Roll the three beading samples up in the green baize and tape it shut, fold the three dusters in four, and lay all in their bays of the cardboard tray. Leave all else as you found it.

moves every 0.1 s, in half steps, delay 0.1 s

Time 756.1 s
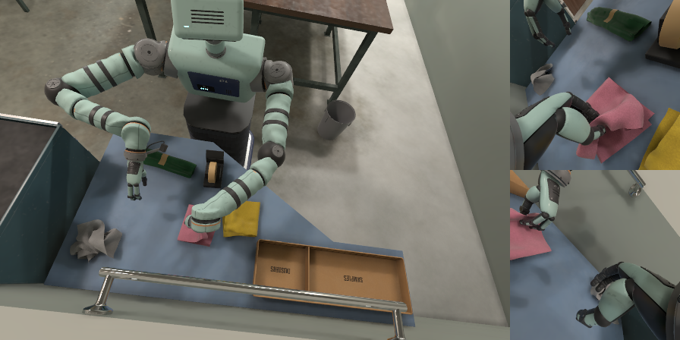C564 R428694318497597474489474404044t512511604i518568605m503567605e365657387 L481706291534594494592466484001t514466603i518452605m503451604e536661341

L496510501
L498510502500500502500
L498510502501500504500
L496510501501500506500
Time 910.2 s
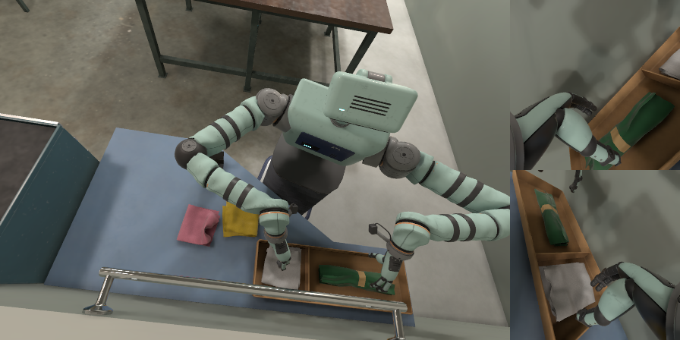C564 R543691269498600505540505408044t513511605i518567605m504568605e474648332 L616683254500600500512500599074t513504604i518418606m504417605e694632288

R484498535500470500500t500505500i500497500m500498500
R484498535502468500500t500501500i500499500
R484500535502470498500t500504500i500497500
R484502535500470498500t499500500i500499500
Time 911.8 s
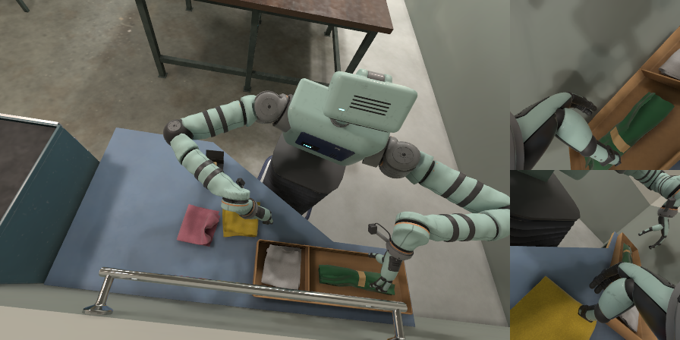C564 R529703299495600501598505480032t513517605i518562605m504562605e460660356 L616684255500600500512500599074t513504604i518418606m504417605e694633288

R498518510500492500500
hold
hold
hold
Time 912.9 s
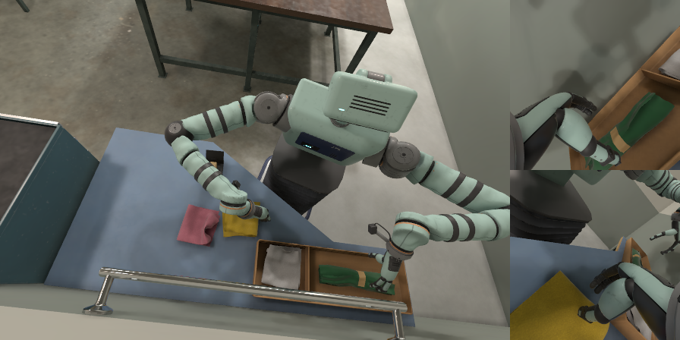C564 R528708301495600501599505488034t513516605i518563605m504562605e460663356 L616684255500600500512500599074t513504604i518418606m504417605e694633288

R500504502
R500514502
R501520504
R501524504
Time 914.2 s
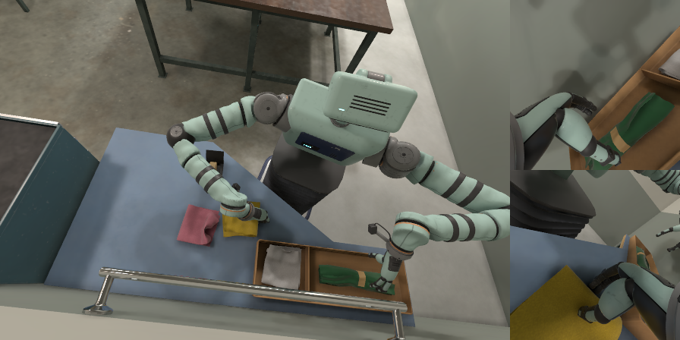C564 R529715301495600501599505488034t513516605i518563605m504562605e461667357 L616684255500600500512500599074t513504604i518418606m504417605e694633288

hold
R502496502
hold
R500500502t500502500i500498500m500498500
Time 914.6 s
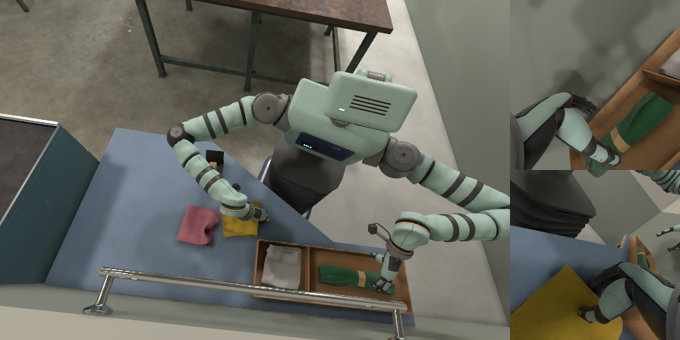C564 R529715301495600501599505488034t513516605i518563605m504562605e461667357 L616684255500600500512500599074t513504604i518418606m504417605e694633288

R498500502498500498500t500505500i500497500
R496496501499500494500t500502500i500498500m500498500
R495498503500500492500t500502500i500499500
R495500503500500492500t500506499i500496500m500497500
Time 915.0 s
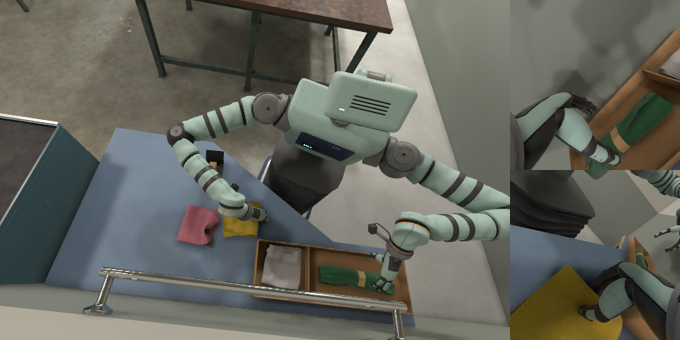C564 R528715301498600500599502488029t513519605i518560605m504560605e460667358 L616684255500600500512500599074t513504604i518418606m504417605e694633288

R495498503499500494500t500501500i500499500m499500500
R495498503497500493500t500505499i500497499m500498499
R496500501497500493500t500501500i500498500m500498500
R496500501499500494500i500499500m500499500
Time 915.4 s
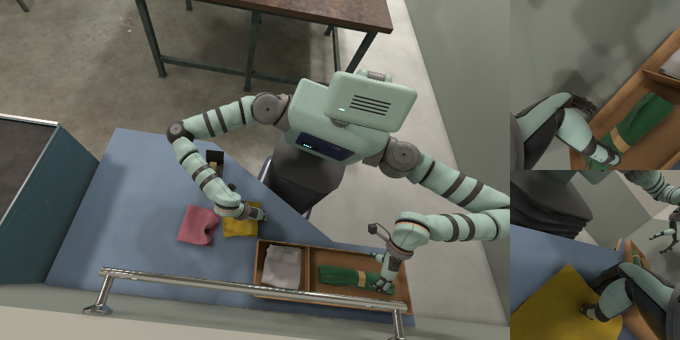C564 R527715301504600499599496488024t513522604i517558605m503559605e460668360 L616684255500600500512500599074t513504604i518418606m504417605e694633288

R495500503499500494500t500504499i500497500m500499500
R495500503500500492500t500509498i500494499m500497499
Rt501509498i500494498
Ri500495498m500497499
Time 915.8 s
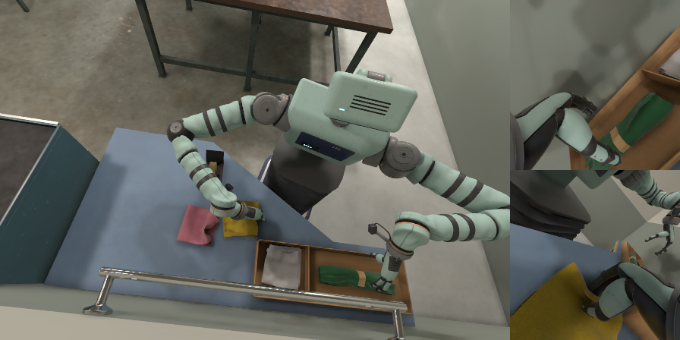C564 R526715302509600499599491488016t513527603i518554605m503556605e459669363 L616684255500600500512500599074t513504604i518418606m504417605e694633288

Rt500505499i500496499m500497500
hold
Ri500497500
Rt500503500i500497500m500498500
R502496502i500496499m500497499
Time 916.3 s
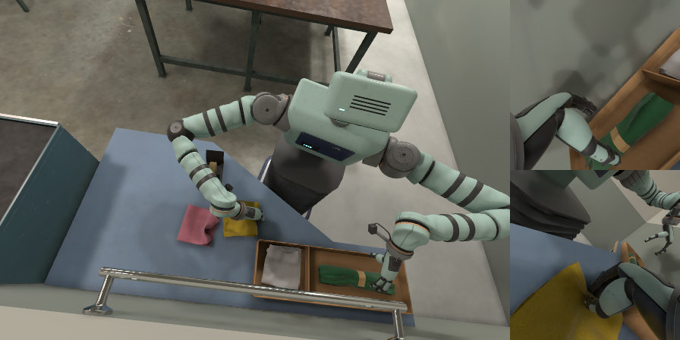C564 R526715302509600499599491488008t513532602i518551604m504553605e459669363 L616684255500600500512500599074t513504604i518418606m504417605e694633288

R504494501
R508492502t500500501i500498500m500498500
R510490500t500498501i500500501m500500501
R510490500500500502500t500497501i500501501
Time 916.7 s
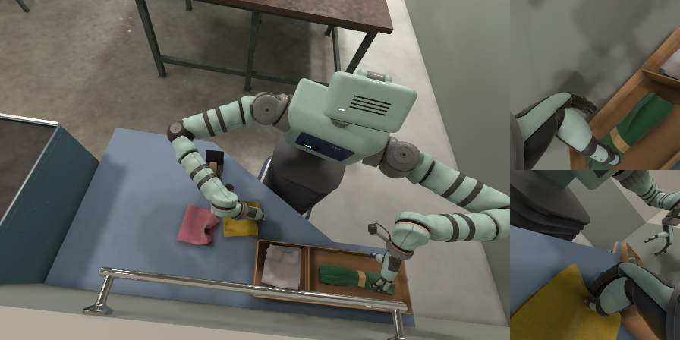C564 R528715302509600499599491488004t513533603i518548604m504551604e460669362 L616684255500600500512500599074t513504604i518418606m504417605e694633288

R512490501499500504500m500500501
R510492500499500504500m500499500
R508494502501500504500t500498501
R504494501
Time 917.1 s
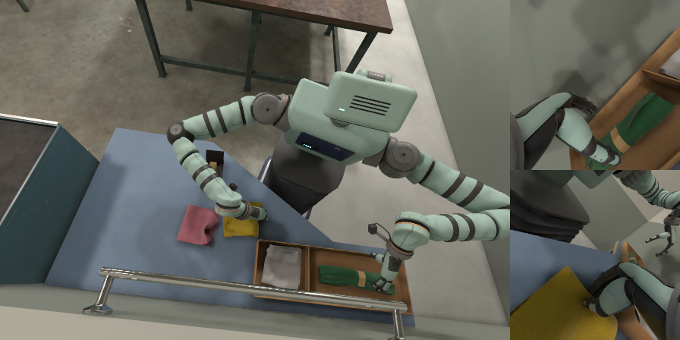C564 R530713301506600499599494488007t513531604i518549605m504551605e460668360 L616684255500600500512500599074t513504604i518418606m504417605e694633288

hold
hold
R500496502500500502500
R500496502499500504500i500501501
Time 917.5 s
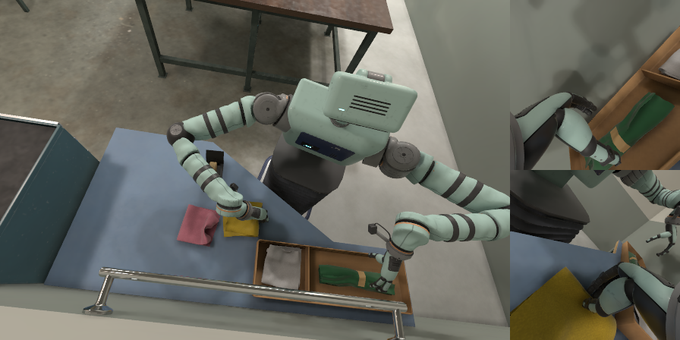C564 R530713301505600499599495488008t513529604i518549605m504550605e460668359 L616684255500600500512500599074t513504604i518418606m504417605e694633288

R499496504501500506500t500496500i500505501m500504500
R497496503501500506500i500504500m500503500
R498496502501500506500t500491500i500508500m500508500
R500498502501500506500t500497500i500502500m500502500
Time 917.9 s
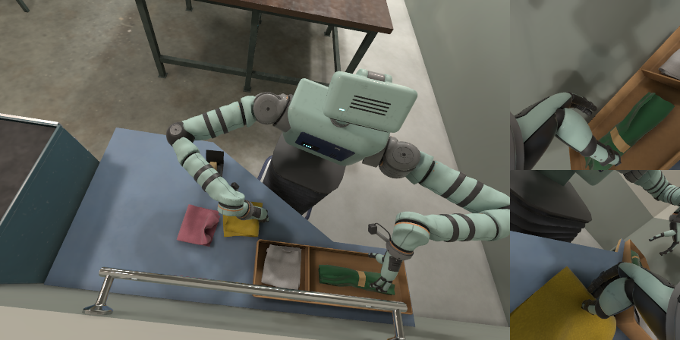C564 R529713301501600500599499488015t513526604i518553605m503553605e460667358 L616684255500600500512500599074t513504604i518418606m504417605e694633288

R500498502500500508500t500494500i500506500m500506500
R500498502500500508500t500498500i500502500m500502500
R502502502t500493500i500507500m500507500
R502508502
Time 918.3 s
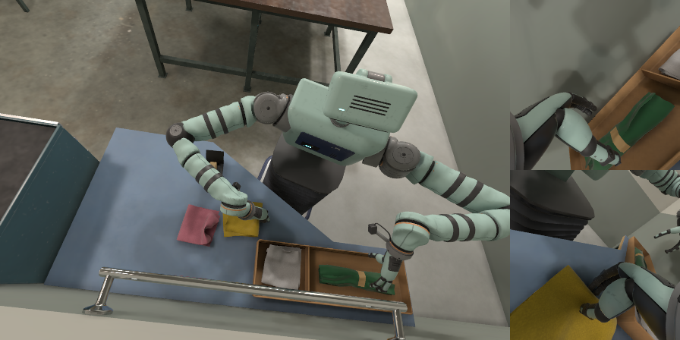C564 R529713301495600500599505488026t513520604i518558605m503559605e461666357 L616684255500600500512500599074t513504604i518418606m504417605e694633288

R502508502
R500506502
R500504502
hold
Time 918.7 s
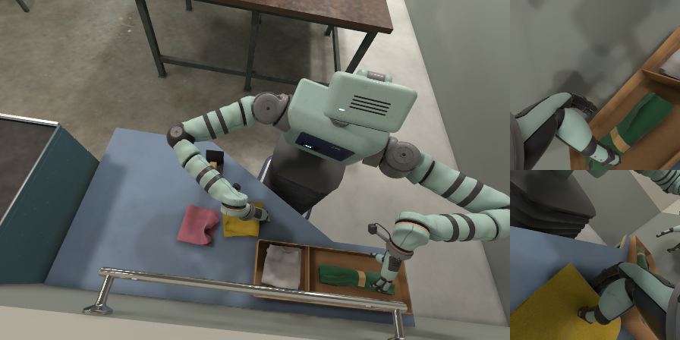C564 R529715301495600500599505488035t513515604i518563605m503564605e461667357 L616684255500600500512500599074t513504604i518418606m504417605e694633288

hold
hold
R500500500500500498500
R500502502499500494500
R500500502498500489500
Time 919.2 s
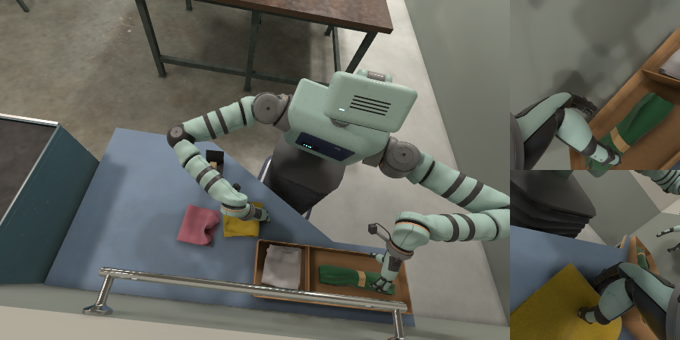C564 R529716301496600501599504488036t513515604i518563605m503564605e461667357 L616684255500600500512500599074t513504604i518418606m504417605e694633288

R498502502498500489500
hold
R500502502
R500502502500500498500
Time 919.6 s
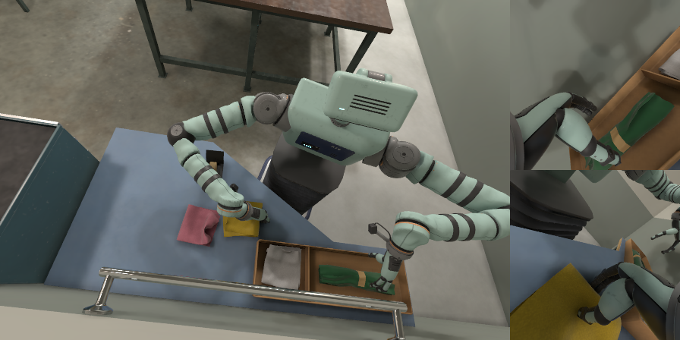C564 R529715301502600499599498488036t513515604i518563605m503564605e460668359 L616683255500600500512500599074t513504604i518418606m504417605e694633288

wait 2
R502500502
hold
R500502502
hold
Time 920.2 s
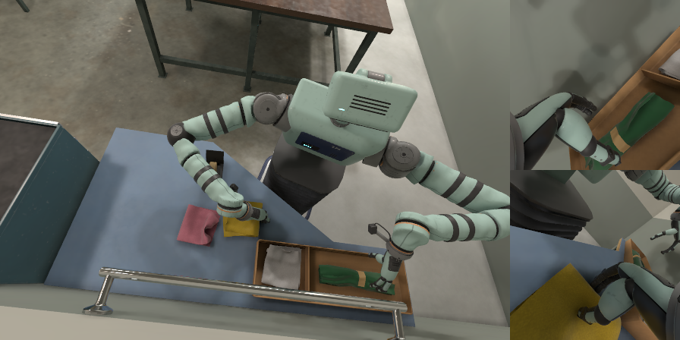C564 R529715301502600500599498488036t513515604i518563605m503564605e460669359 L616684255500600500512500599074t513504604i518418606m504417605e693633288

hold
Rt499502500i500498500m500498500
Rt500504500m500499500
R497502503t500502500m500499500
R495502503498500498500i500499500
R495502503499500496500t500506499i500496499m500498500
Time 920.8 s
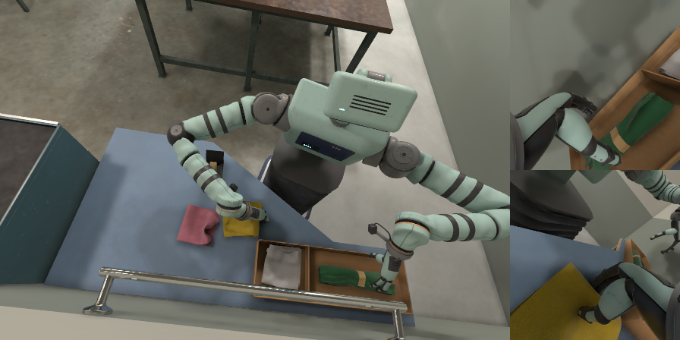C564 R528715301502600500599498488033t513517604i518561605m503563605e460668359 L616684255500600500512500599074t513504604i518418606m504417605e694633288

R495500503500500492500t500509499i500494499m500497500
R495502503500500490500t501510499i500494499m500496500
R493502503498500489500i500495499m500497499
R495500503498500491500t501507498i500495499m500496499
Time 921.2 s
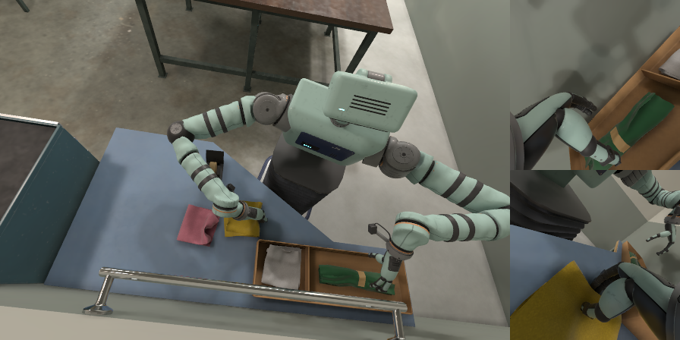C564 R527715301508600499599492488020t513525603i518555604m503559605e460669361 L616684255500600500512500599074t513504604i518418606m504417605e694633288

Rt500505499
R500502502t500504499i500496500m500497500
Rt500503500
Rt500503500m500498500
Rt500503500i500495499m500497500
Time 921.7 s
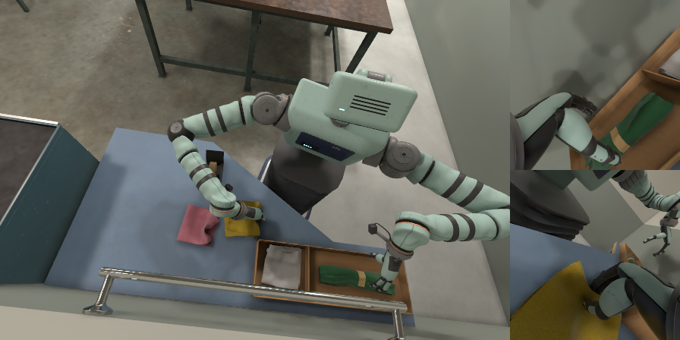C564 R527715302511599498599489488011t513530602i518553604m504556604e459670363 L616683255500600500512500599074t513504604i518418606m504417605e694633288

Rt500502500i500496499
Rt500500501i500497500
Rt500498501i500499500
Rt500497501
R500500502500500498500t500499500m500499500
R498500502499500494500i500498500m500498500
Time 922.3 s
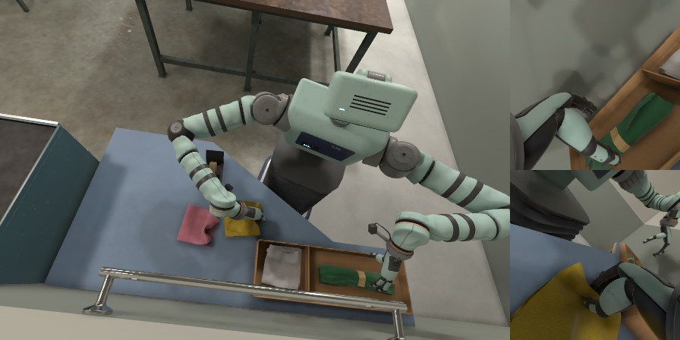C564 R527715302511599498599489488009t513531603i518551605m504553604e459670363 L616684255500600500512500599074t513504604i518418606m504417605e694633288

R493500503498500491500t500502500i499497500
R493500503498500489500t501506498i499494498m500497499
R493500503498500489500t501508498i499493498m500496499
R493500503500500492500
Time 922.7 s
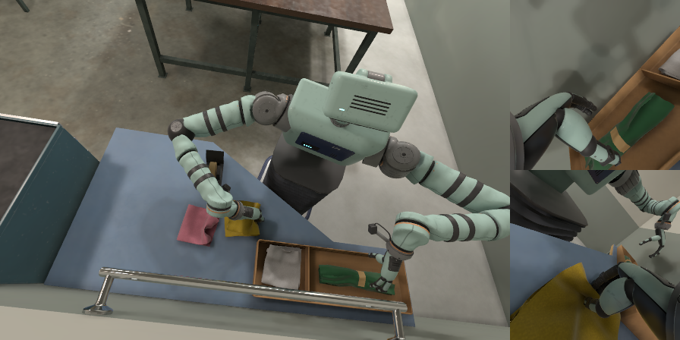C564 R526715302517599498598483488006t513533602i517550605m504552604e459672365 L616684255500600500512500599074t513504604i518418606m504417605e694633288

R495498503499500494500i500494498
Rt501505498m500497499
R500500502t501506498
Ri500493498
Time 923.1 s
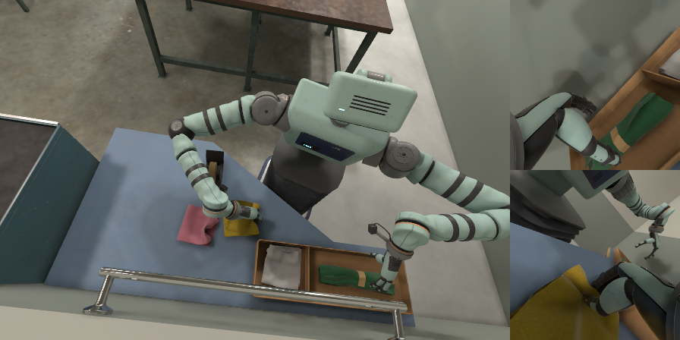C564 R525715302522598497597478488001t513535602i517548604m504550604e459673367 L616684255500600500512500599074t513504604i518418606m504417605e694633288

hold
hold
Rm500497499
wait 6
R500492502
R500484502
R502478502500500502500
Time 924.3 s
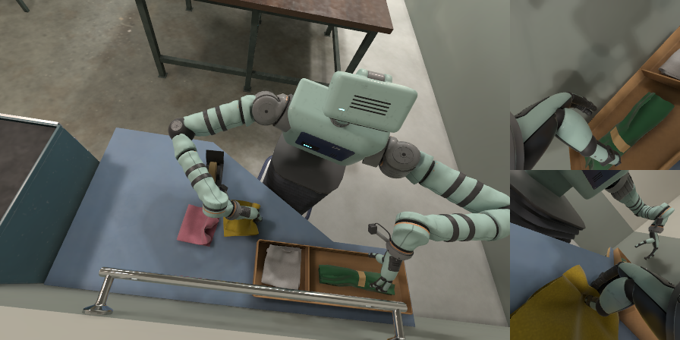C564 R525715302522598497597478488001t513535602i518548605m503548604e459672367 L616684255500600500512500599074t513504604i518418606m504417605e694633288

R502472502501500504500t501507498
R500468502502500509500
R500468502502500511500
R500470502502500511500i499492497m500497499
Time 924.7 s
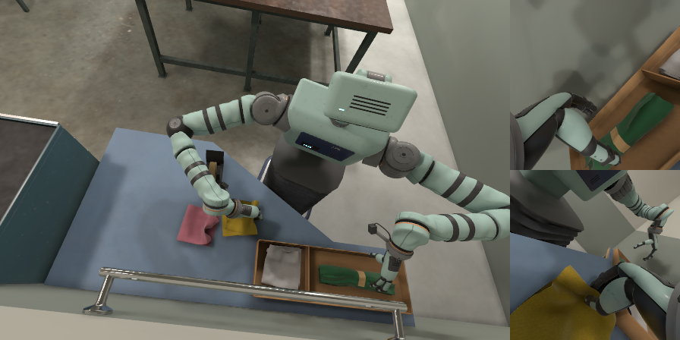C564 R525710302518598498598482488001t514535602i518548605m503548604e458668366 L616683255500600500512500599074t513504604i518418606m504417605e694633288

R498470502501500513500
R494470501501500513500
R493472503501500513500t501508497
R495476503502500509500
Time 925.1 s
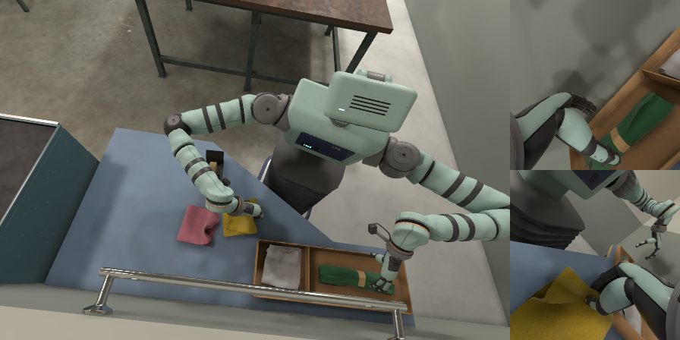C564 R524704302509600499599491488000t513535603i517548605m503548604e458662364 L616684255500600500512500599074t513504604i518418606m504417605e694633288

R498482502501500506500
hold
R500496502
hold
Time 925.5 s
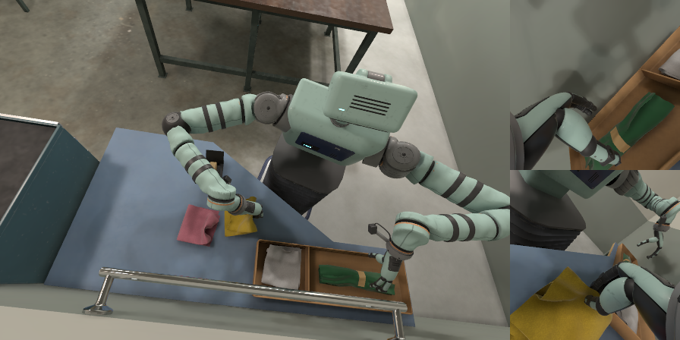C564 R523700302503600500599497488000t513535603i517548605m503548604e458659363 L616684255500600500512500599074t513504604i518418606m504417605e694633288

hold
R497484503500500502500
R493470503501500504500
R495458503501500506500
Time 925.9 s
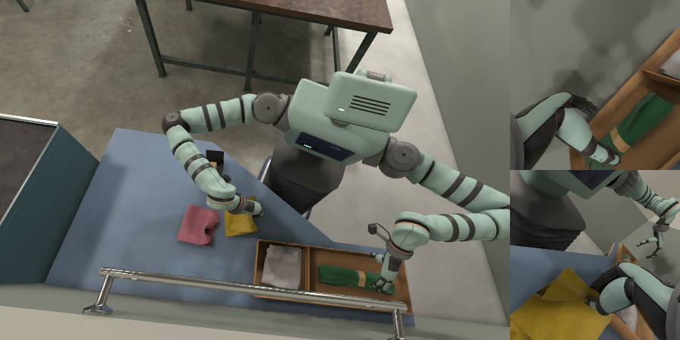C564 R522698302502600500599498488000t513535603i517548605m503548604e458658363 L616684255500600500512500599074t513504604i518418606m504417605e694633288

R497450505500500508500
R499446506502504509500
R503446505502510509500
R512442509502518509500
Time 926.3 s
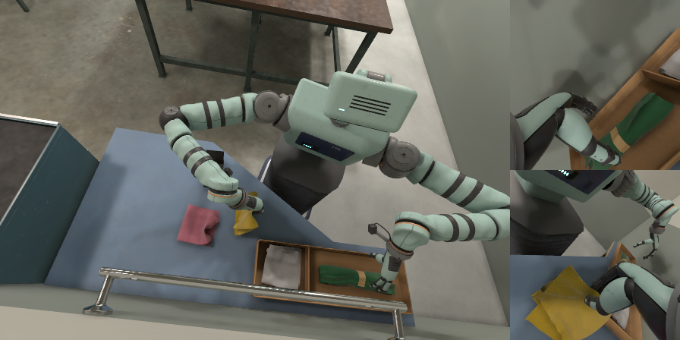C564 R522687303496600501599504485000t513535603i517548605m503548604e458651362 L616684255500600500512500599074t513504604i518418606m504417605e694633288

R518442512502524509500
R520458511501526506500
R521474507501526504500t501508497
R520484502502526502500
